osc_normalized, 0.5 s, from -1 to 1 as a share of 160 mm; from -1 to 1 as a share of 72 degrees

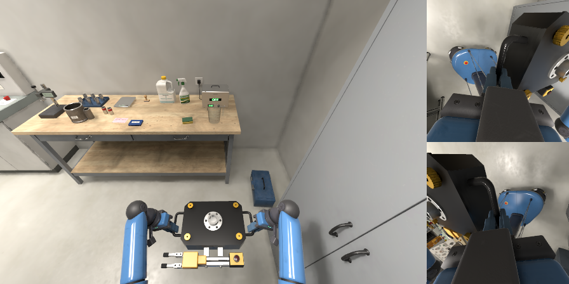R 407 -180 122, 0 49 -87, 1 -87 -49, 12. L 406 180 121, 1 -50 -87, -1 -87 50, 12. Base. Head 0 42. Camera 121 -1 927, 74 0 -67, 0 -100 0

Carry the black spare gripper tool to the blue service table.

[0.000, 0.000, 0.000, 0.000, 0.000, 0.000, 1.00, 0.000, 0.000, 0.000, 0.000, 0.000, 0.000, 1.00, 0.152, -0.003, 0.000, 0.000, 0.000]
